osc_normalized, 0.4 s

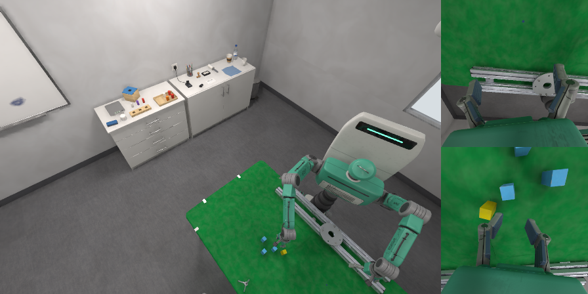R 631 -224 42, 0 1 -100, -61 -79 0, 44. L 580 227 219, 0 0 -100, 0 -100 0, 116. Base. Camera 1178 -427 1582, -52 -32 -79, -56 83 3

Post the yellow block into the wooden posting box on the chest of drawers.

[0.141, 0.332, -0.109, 0.000, -0.003, -0.101, 0.16, 0.001, 0.004, -0.002, 0.000, 0.000, 0.000, -1.00, 0.000, 0.000, 0.000]
